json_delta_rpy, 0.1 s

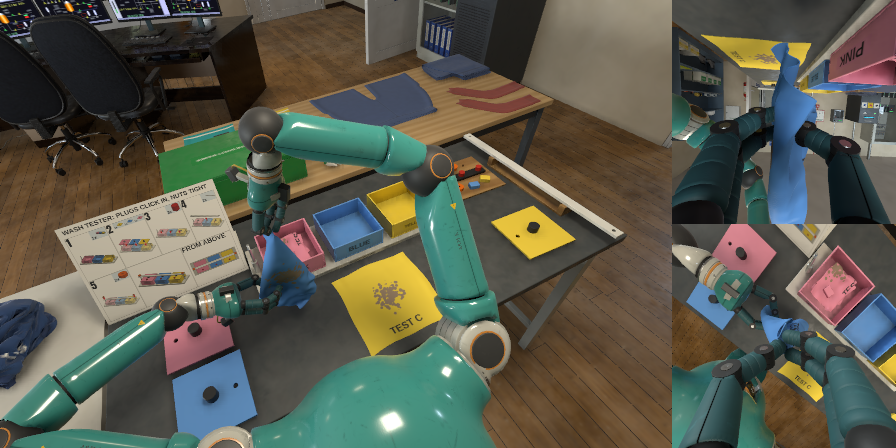R 436 27 354, 13 14 -98, 70 -72 -1, 0, tips 0 -7 144, 12 6 145, -12 7 146. L 425 60 163, 1 -95 -31, 100 2 0, 0, tips 0 8 142, 12 -8 144, -12 -8 144. Base. Camera -85 67 850, 66 -24 -71, -42 -90 -9

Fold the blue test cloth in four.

{"left": {"thumb": {"thumb_x": 0.0, "thumb_y": -1.2, "thumb_z": -0.4}}}
